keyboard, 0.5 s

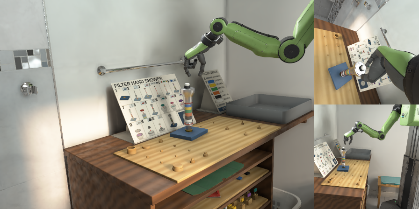R 155 131 1215, 4 96 27, -99 0 16, 17, tips 15 24 124, 15 69 125, 7 44 74, -10 40 66. Base. Camera 427, -1 21 98, 100 6 0

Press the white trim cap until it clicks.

> d60 r28 s48 q3
